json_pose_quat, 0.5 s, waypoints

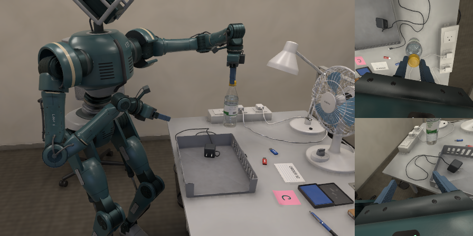R 262 91 916, 19 84 -50, 98 -21 0, 95. L 456 358 1040, 0 0 -100, -38 93 0, 30. Camera 1067 -798 1443, -57 71 -41, 78 62 -1
{"right": {"position": [0.262, 0.091, 0.916], "rotation": [0.312, -0.675, -0.543, -0.389], "gripper": 0.095}, "left": {"position": [0.456, 0.358, 1.040], "rotation": [0.001, 0.193, -0.981, 0.000], "gripper": 0.030}}

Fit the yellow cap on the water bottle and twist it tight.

{"right": {"rotation": [0.313, -0.675, -0.543, -0.389]}, "left": {"position": [0.514, 0.384, 1.006], "rotation": [-0.004, 0.305, -0.952, -0.002], "gripper": 0.021}}
